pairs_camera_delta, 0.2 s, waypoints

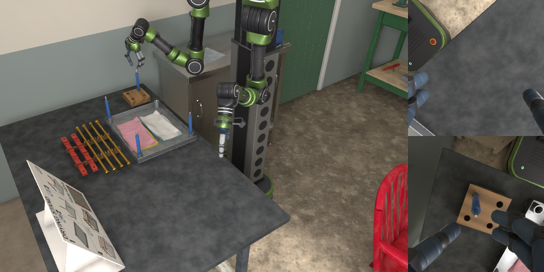R -387 -404 2043, 1 80 60, 87 30 -40, 36, tips 0 -27 145, 12 26 147, -12 26 147. L 81 39 1528, 0 80 61, -17 60 -78, 113, tips 0 66 146, 12 -64 146, -12 -64 147. Base. Camera 1918, 0 -80 -61

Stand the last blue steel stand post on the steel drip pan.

R: position x=-2 y=+9 z=+8 grip=+1 thumb thumb_x=+0 thumb_y=+0 thumb_z=+0 index index_x=+0 index_y=+0 index_z=+0 middle middle_x=+0 middle_y=+0 middle_z=+0 | L: position x=+0 y=+0 z=+0 thumb thumb_x=+0 thumb_y=-1 thumb_z=+0 index index_x=+0 index_y=+0 index_z=+0 middle middle_x=+0 middle_y=+0 middle_z=+0 | base forward=+0 left=+0 turn_left=+0.0
